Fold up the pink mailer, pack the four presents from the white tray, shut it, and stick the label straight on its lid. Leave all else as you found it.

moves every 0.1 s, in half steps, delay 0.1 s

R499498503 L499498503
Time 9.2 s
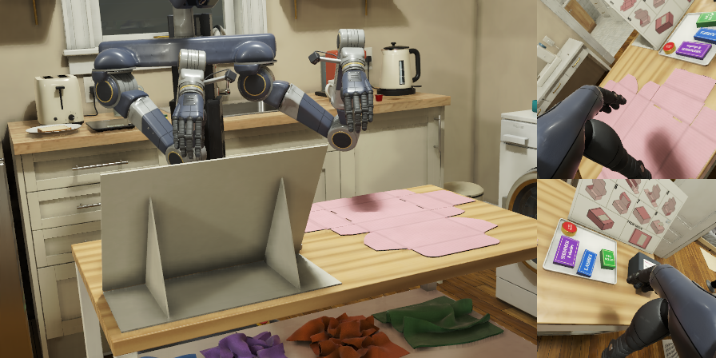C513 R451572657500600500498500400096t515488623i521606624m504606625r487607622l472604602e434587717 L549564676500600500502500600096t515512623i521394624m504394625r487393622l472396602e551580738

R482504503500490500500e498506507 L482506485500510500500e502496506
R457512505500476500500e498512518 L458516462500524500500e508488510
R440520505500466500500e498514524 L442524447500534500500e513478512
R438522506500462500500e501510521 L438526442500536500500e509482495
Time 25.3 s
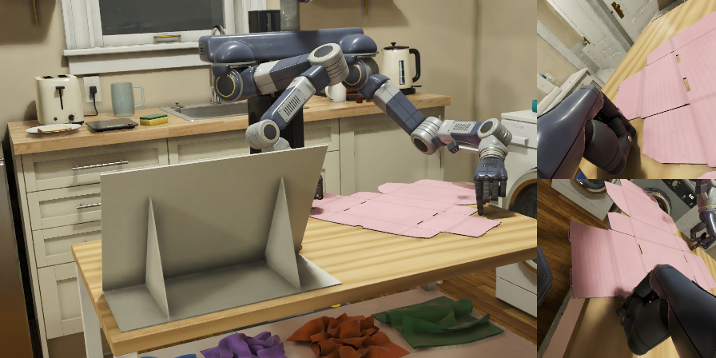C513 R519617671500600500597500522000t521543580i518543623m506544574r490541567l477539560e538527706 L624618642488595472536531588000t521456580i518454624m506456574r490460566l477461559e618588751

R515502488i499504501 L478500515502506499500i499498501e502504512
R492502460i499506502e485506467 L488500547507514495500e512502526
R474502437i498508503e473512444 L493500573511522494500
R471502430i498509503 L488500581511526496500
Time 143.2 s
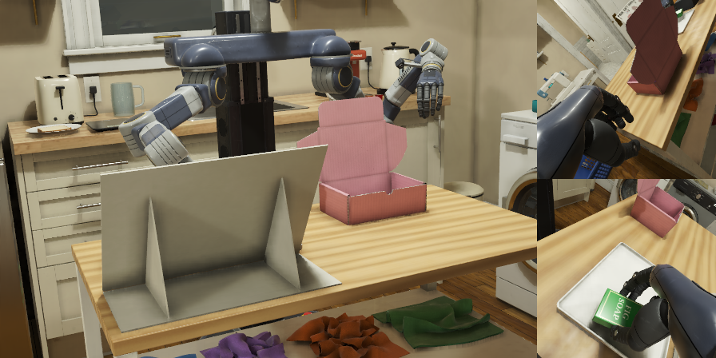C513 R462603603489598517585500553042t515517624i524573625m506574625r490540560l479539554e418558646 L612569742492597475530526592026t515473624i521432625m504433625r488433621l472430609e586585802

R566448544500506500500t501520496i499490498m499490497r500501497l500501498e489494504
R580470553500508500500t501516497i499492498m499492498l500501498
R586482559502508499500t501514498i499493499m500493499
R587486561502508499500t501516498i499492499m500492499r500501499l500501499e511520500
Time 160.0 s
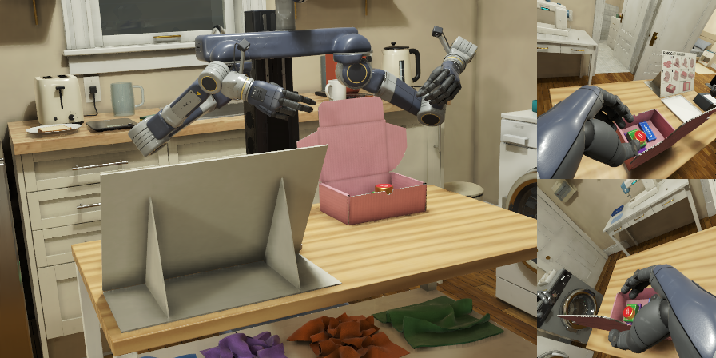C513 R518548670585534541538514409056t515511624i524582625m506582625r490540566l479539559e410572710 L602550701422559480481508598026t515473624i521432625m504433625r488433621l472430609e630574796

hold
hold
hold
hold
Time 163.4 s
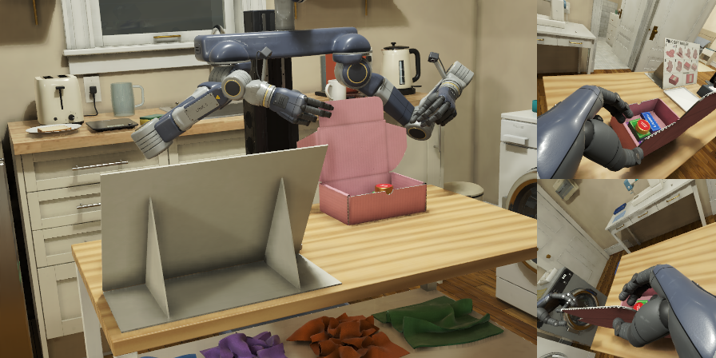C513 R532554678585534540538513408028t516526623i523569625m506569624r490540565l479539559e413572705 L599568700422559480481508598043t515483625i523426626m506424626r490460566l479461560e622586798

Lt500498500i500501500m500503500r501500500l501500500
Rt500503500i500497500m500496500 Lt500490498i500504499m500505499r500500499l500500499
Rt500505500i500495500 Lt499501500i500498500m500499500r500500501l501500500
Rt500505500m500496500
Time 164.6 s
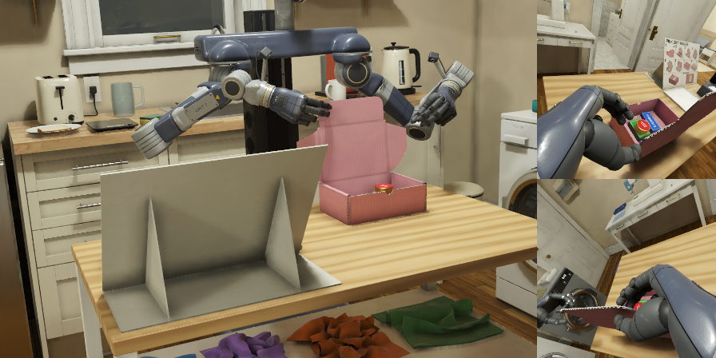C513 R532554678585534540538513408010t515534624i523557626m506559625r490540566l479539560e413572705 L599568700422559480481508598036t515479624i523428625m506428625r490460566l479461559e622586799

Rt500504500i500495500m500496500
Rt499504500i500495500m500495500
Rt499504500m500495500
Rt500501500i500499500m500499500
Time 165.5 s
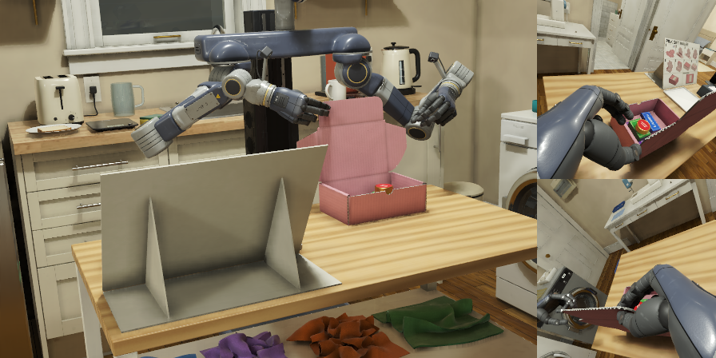C513 R532553678585534541538517409000t514540623i520551625m506554624r490540564l479539557e414570703 L599568700422559480481508598036t515479624i523428625m506428625r490460566l479461559e622586799

R504500488530500512500i495479489m498480488l500500498
R504502488530500512500i494481490r500500497l500500498e511462468
R504506488533498513500e514466469
R506508487533498513500t508540475r500500497l500501498e518466468
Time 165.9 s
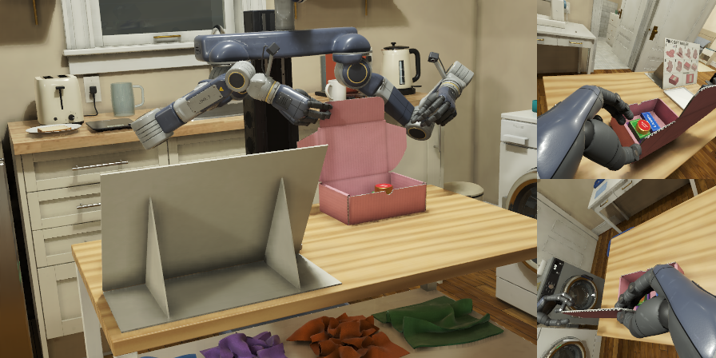C513 R533554674581531549534543417000t514540623i524549625m506555625r491540560l479540554e416561695 L599568700422559480481508598036t515479624i523428625m506428625r490460566l479461559e622586799

R505508485533500515500e520472469
R506508487533500515500e523476470
R506510487533498515500t509541475i494484491r499501498l500501498e524478472
R505512490533498513500e521484477
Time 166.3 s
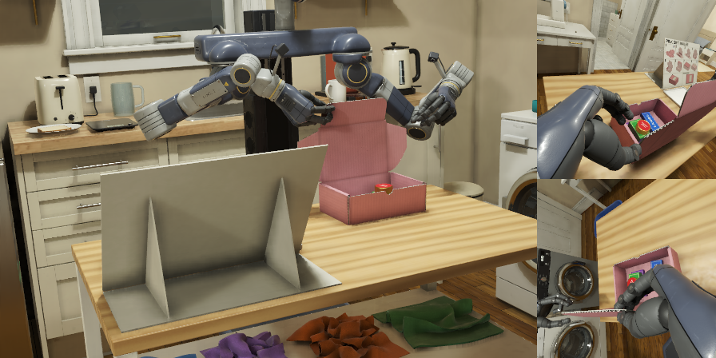C513 R535554671579526556529565430000t513539624i524548624m506555625r491540558l479540553e421556689 L599568700422559480481508598036t515479624i523428625m506428625r490460566l479461559e622586799

R505514490533500513500e520488480
R505516490533500513500r500502499e524488478
R505518490531498514500e528488477
R505518490531498514500e526492479
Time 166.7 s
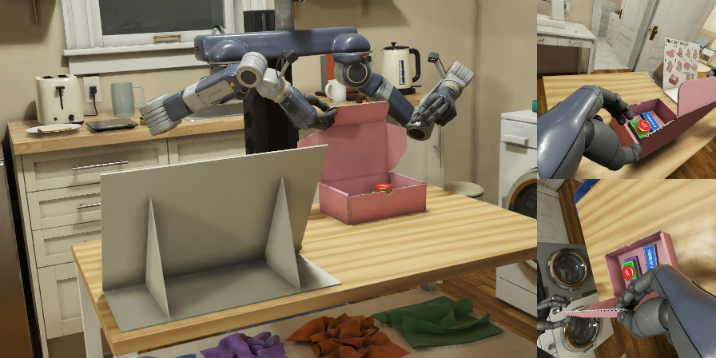C513 R536556669577520561523580445000t514539624i524548624m506554624r490541556l478541551e424553685 L599568700422559480481508598036t515479624i523428625m506428625r490460566l479461559e622586799

R503518490530500512500e527492481
R502518493528500513500
R500520496526500512500
R500522496526500512500t510541474i494483490
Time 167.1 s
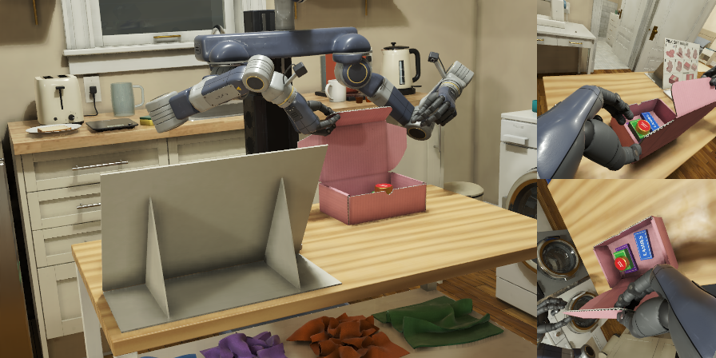C513 R537558666575513565515592464000t514539624i524548624m506554624r490543556l478541551e430551681 L599568700422559480481508598036t515479624i523428625m506428625r490460566l479461559e622586799

R500520496526500512500
R501520497528498511500
R501522497526498512500
R500522500525500510500
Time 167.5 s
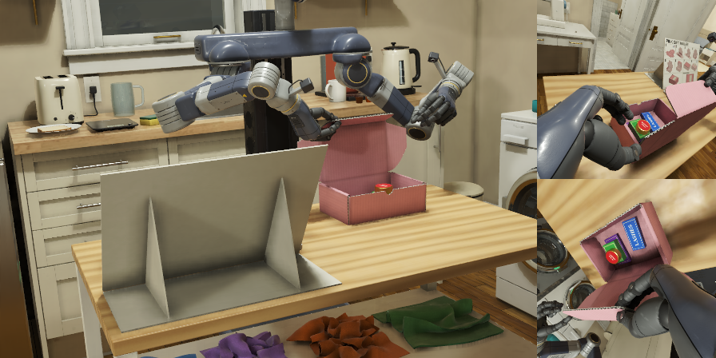C513 R537562665574506567507598483000t515540623i523550625m506553624r490543556l478541551e434551679 L599568700422559480481508598036t515479624i523428625m506428625r490460566l479461559e622586799

R499522503525500510500i494480490m499482489
R497524503526500512500
R497526503526500512500e517506494
R496532508530500512500e517506494
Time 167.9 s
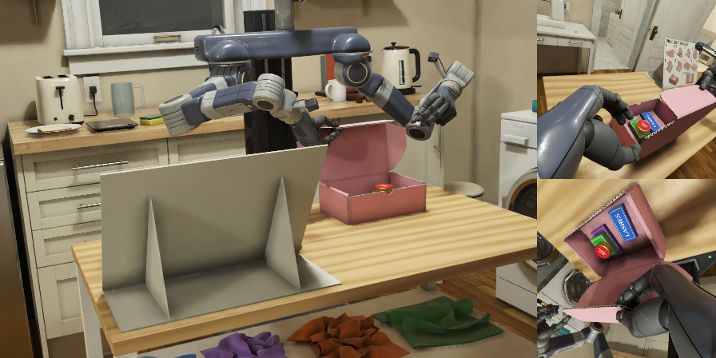C513 R537565665574499567499600502000t516540623i524550625m506552624r490543556l478541551e438553677 L599568700422559480481508598036t515479624i523428625m506428625r490460566l479461559e622586799

R496534512530498512500i493479488m499484490e519514495
R495526510518498508500
R498512505
R501496502488500496500t506541474i493477487m499487491
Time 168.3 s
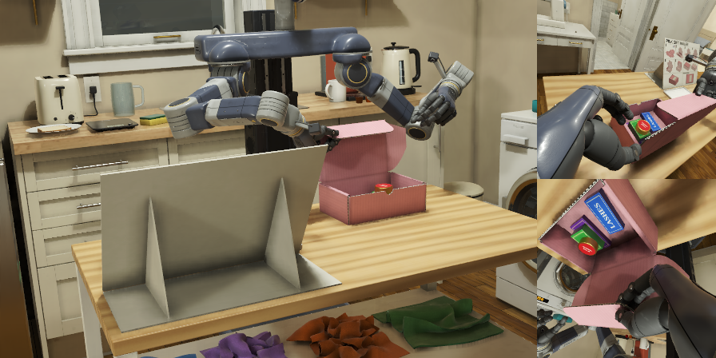C513 R537570666574492567491597521000t517539624i524551625m505550623r490543556l478541551e441555677 L599568700422559480481508598036t515479624i523428625m506428625r490460566l479461559e622586799

R500486500472500489500
R500480500467500487500
R500478500465500487500
R500476500465500486500
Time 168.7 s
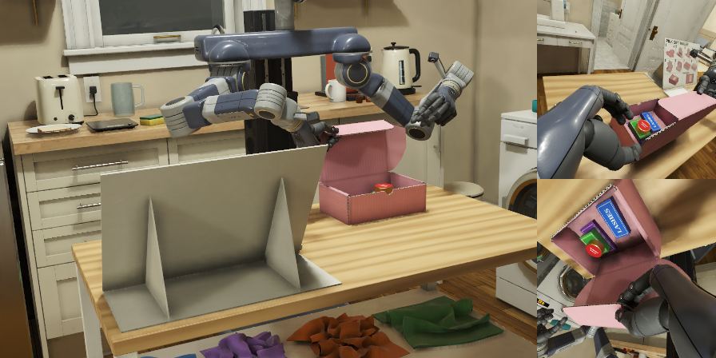C513 R537568666574498568497600507000t517540623i524552625m507551623r490543556l478541551e438554677 L599568700421559480481508598036t515479624i523428625m506428625r490460566l479461559e622586799

R500476500467500485500
R499478503469500486500t506540475e476494511
R498482507472500487500e478494510
R496482508472500489500
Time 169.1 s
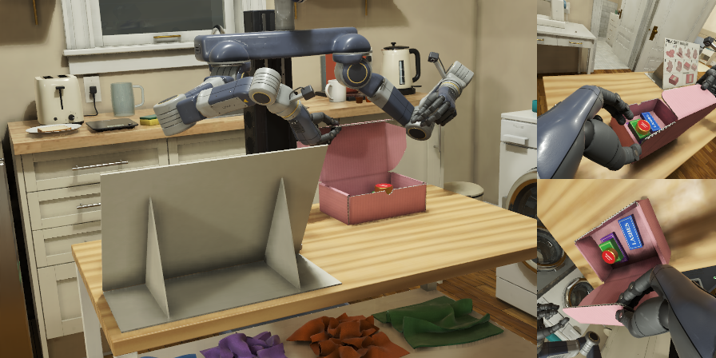C513 R537564665574507567508598481000t517540623i523551625m507552624r490543556l478541551e434552679 L599568700421559480481508598036t515479624i523428625m506428625r490460566l479461559e622586799

R496480508472500489500
R496480508472500489500
R496482508474500488500
R498488505484500491500
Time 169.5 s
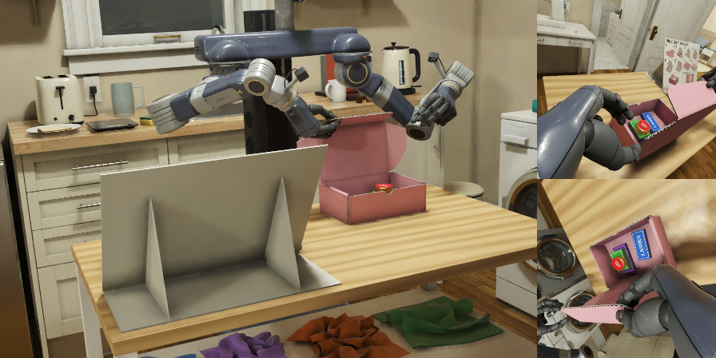C513 R537560667575515565516591461000t516540623i523551625m507552624r490543556l478541551e429552682 L599568700421559480481508598036t515479624i523428625m506428625r490460566l479461559e622586799

hold
R499500503500500500500
hold
R499498503
Rt504531484i496483492m498487493
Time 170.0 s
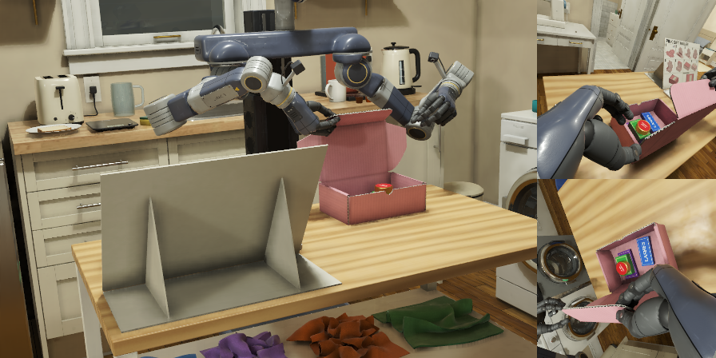C513 R537559667575517563519587454000t516540623i523551625m507553624r490543556l478541551e427553683 L599568700422559480481508598036t515479624i523428625m506428625r490460566l479461559e622586799

Rt501511496i499494498m499495498
Rt501499500i501501500m501500500
Rt502498500i501502500m504502500
Rt501498500i500504500m502503500
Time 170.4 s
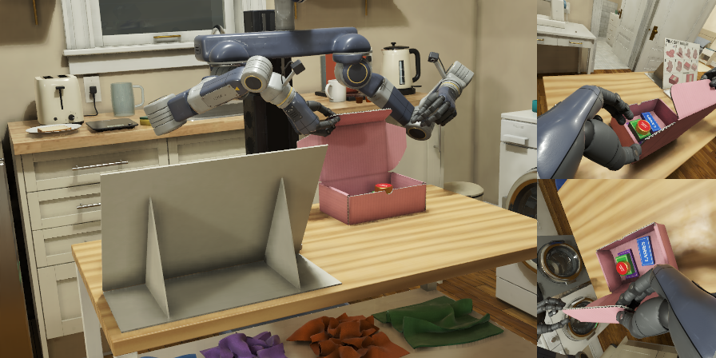C513 R537559667575517564519587454000t515538624i523552625m506553624r490543556l478541551e427553683 L599568700422559480481508598036t515479624i523428625m506428625r490460566l479461559e622586799

Rt500497500i500504500m501504500
Rt500488500i500514500m500512500r500500503l500500503
Rt500485500i500517500m499516500r500499504l500499503
Rm499513501r500498507l501498506
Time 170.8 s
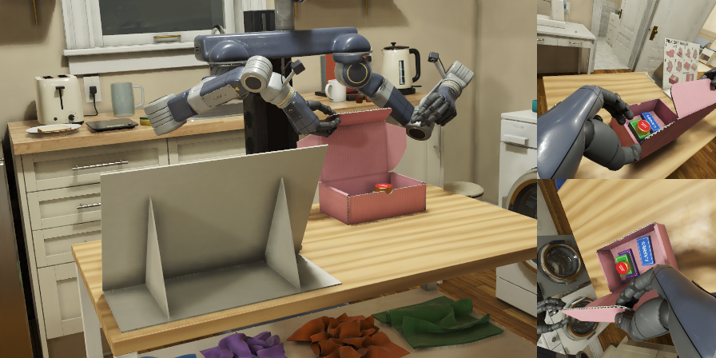C513 R537559667575517564519587455017t516530624i524562625m508562624r490542557l478541552e427553683 L599568700422559480481508598036t515479624i523428625m506428625r490460566l479461559e622586799

Rt499494500i500507500r500499504l500499503
Rr500500504l500500503
Ri500501500r500500502l500500502
R493498498r500500502
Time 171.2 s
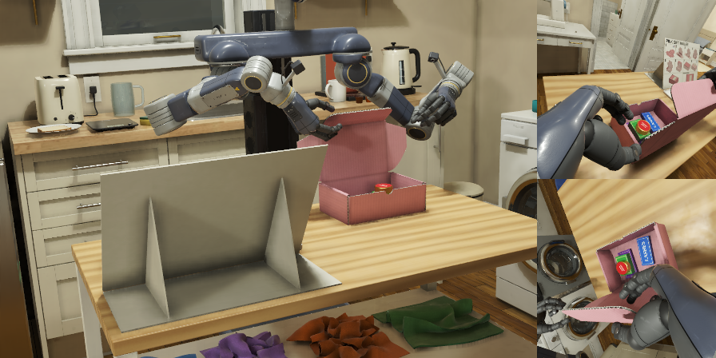C513 R537559667575517564519587455036t515521624i523572625m507572625r490541563l478540557e427553683 L599568700422559480481508598036t515479624i523428625m506428625r490460566l479461559e622586799

R471494479r500500502
R447490460497500499500l500500501e483494511
R438492459488496496500r500499501e478496515
R440498471476492494500r500499501e475506520
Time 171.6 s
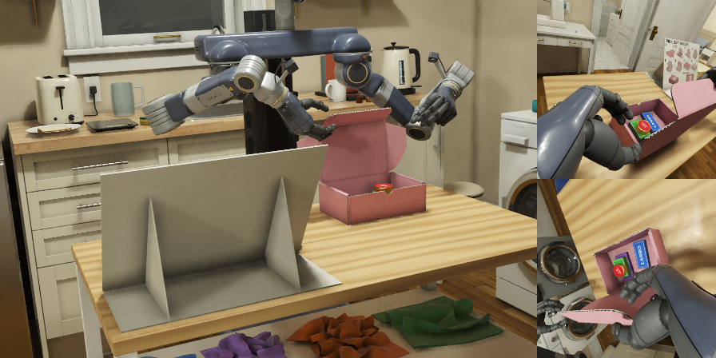C513 R529558661575518563519586453036t515521624i523572625m507572625r490541565l478540559e424552685 L599568700421559480481508598036t515479624i523428625m506428625r490460566l479461559e622586799

R452502486469492492500e475518524
R462506495467492491500l501499501e476522526
R466508500466490489500e476524528
R468508501466490489500
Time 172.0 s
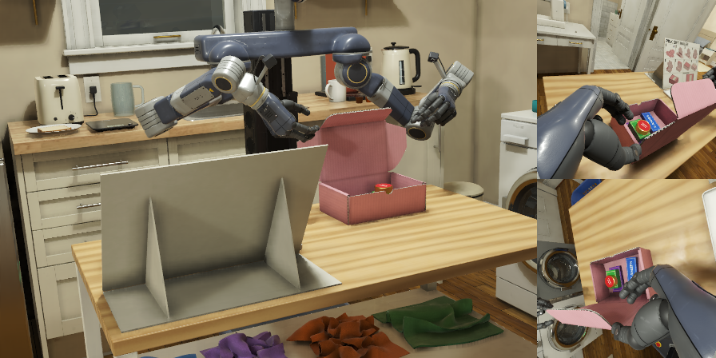C513 R520559658573526563527574439036t515521624i523572625m507572625r490540566l478539559e419556690 L599568700422559480481508598036t515479624i523428625m506428625r490460566l479461559e622586799

R471508502467490491500
R475508503467490491500
R479508506467490491500
R484508508467492491500
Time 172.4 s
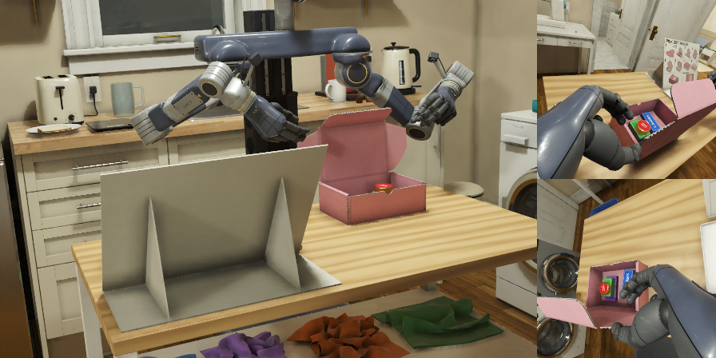C513 R514561658570537561537554425036t515521624i523572625m507572625r490540566l479539560e415562696 L599568700422559480481508598036t515479624i523428625m506428625r490460566l479461559e622586799

R486508509467492491500
R487508511467490491500
R489510511467490491500e496532529
R492510512467490491500e496532529
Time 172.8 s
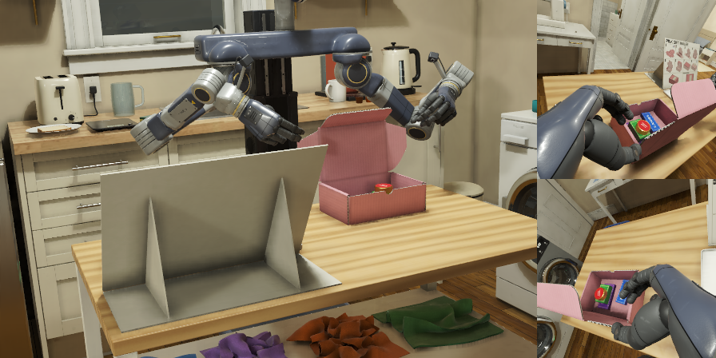C513 R510564659569547555546531417036t515521624i523572625m507572625r490540566l479539560e414570702 L599568700422559480481508598036t515479624i523428625m506428625r490460566l479461559e622586799

R492510514467490491500e500536530
R494508513467490491500e505538530
R494508513467490491500e509538529
R494508513469492490500e509538529
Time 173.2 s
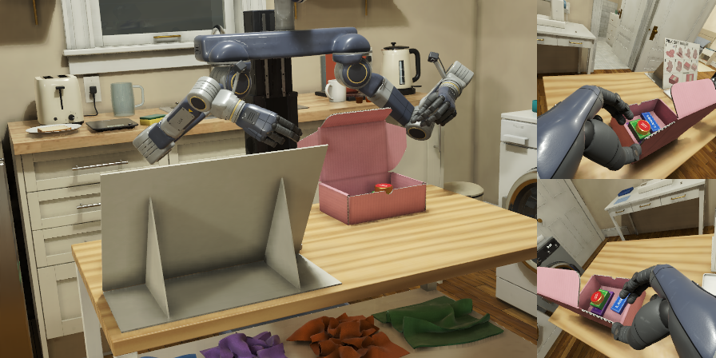C513 R509566661569555547553506416036t515521624i523572625m507572625r490540566l479539560e414577709 L599567700422559480482508598036t515479624i523428625m506428625r490460566l479461559e622586799

R496504508481496494500
R499502503493498498500
R501500502
hold
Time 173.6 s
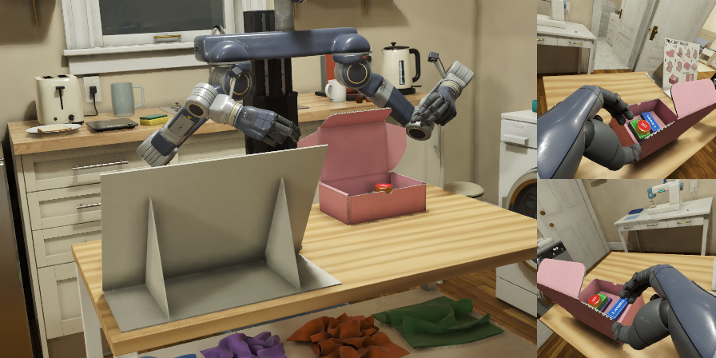C513 R508568662570559541557491418036t515521624i523572625m507572625r490540566l479539560e415583713 L599568700422559480481508598036t515479624i523428625m506428625r490460566l479461559e622586798

hold
hold
R515514511503500501500 L478514498
R531528520 L457528495503500501500
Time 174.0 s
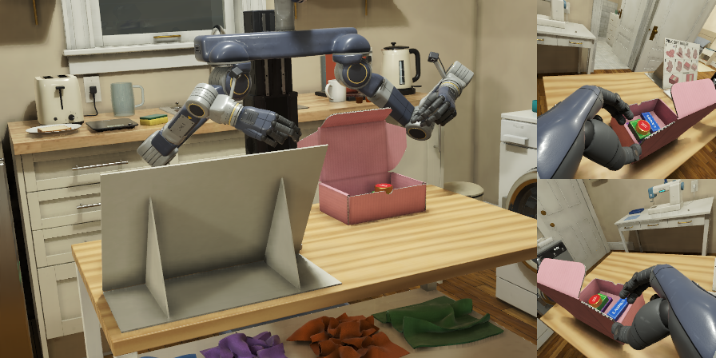C513 R509568662569559542557491418036t515521624i523572625m507572625r490540566l479539560e415583713 L598568700422559480481508598036t515479624i523428625m506428625r490460566l479461559e622586798

R534530523502498499500 L455528493
R529524521 L462524495
R529524519 L466524494e484514502
R526520518 L470522494e486512503
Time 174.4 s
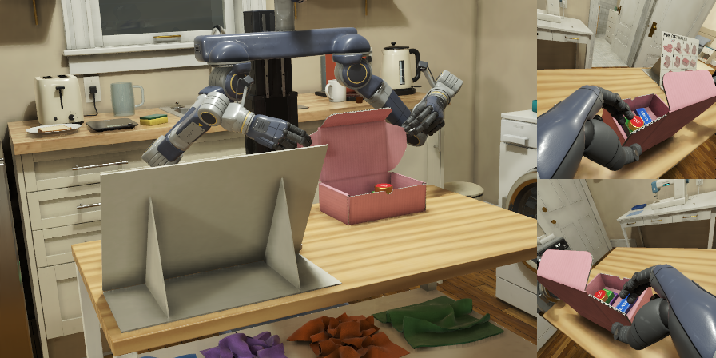C513 R516574667569558543558493419036t515521624i523572625m507572625r490540566l479539560e418587714 L589574698421559481482507598036t515479624i523428625m506428625r490460566l479461559e618591798

R515512511 L482512498
R504504505
hold
hold
hold
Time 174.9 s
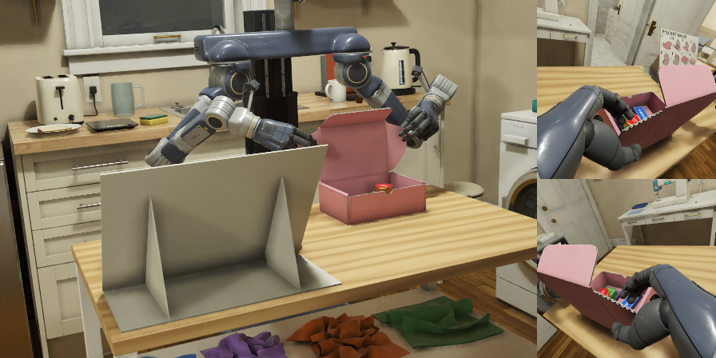C513 R519577669569558543557493418036t515521624i523572625m507572625r490540566l479539560e419589715 L586577697421559481481507598036t515479624i523428625m506428625r490460566l479461559e616592798

hold
L500500500
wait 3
Rt500504500i500495500m499495500 Lt500495500i500504500m500505500
hold
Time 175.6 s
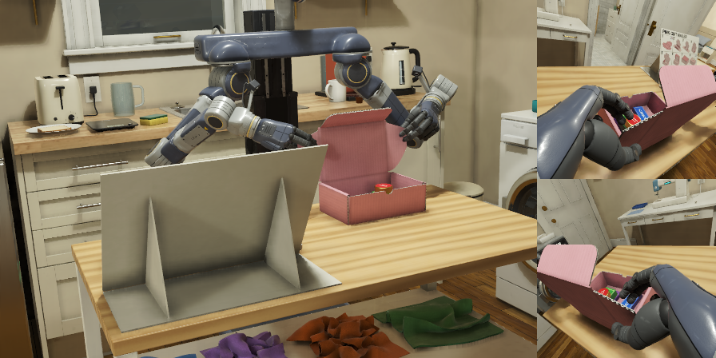C513 R519577669569558543557493418036t515521624i523572625m507572625r490540566l479539560e419589715 L586577697421559481481507598036t515479624i523428625m506428625r490460566l479461559e616592798

Ri500495500m500495500 Li500504500
Rt500503501i500495500m500495500 Lt500496500i500504500m500505500
Rt500503501i500495500m500495500 Li500504500
Rt500504500i500495500m500495500 Lt500496500i500504500m500505500
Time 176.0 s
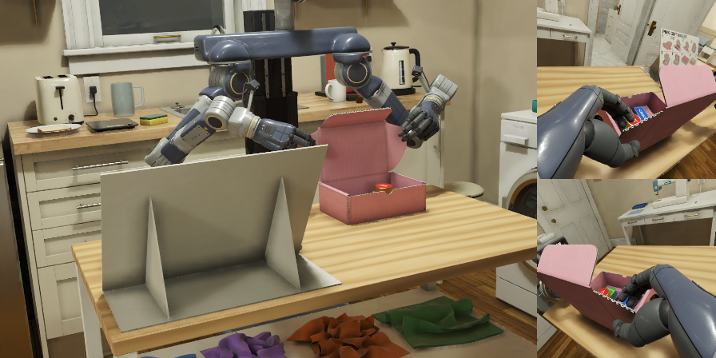C513 R519577669569558543557493418025t515526624i524565625m506565625r490540566l479539560e419589715 L586577697421559481481507598024t515473624i523434625m506435625r490460566l479461559e616592798

Rt500506500i500495500m500495500 Lt500496500i500504500m500505500
Rt500506500i500495500m500495500 Lt500496500i500504500m500505500
Rt500505500i500495500m500495500 Lt500496500i500504500m500505500
Rt500505500i500494500m500495500 Lt500496500i500504500m500505500
